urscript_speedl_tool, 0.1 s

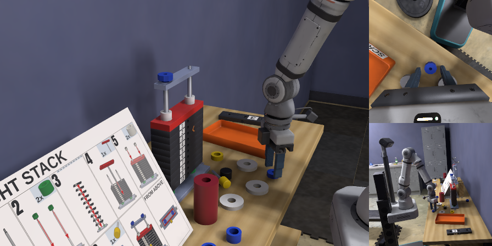R 234 527 947, 0 100 1, 19 1 -98, 50. Camera 1378, 0 39 92, 100 0 0

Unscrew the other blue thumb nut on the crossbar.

speedl(in_tool([-0.027, 0.003, -0.218, 0.01, 0.00, 0.17]), a=5)
rq_move(140)
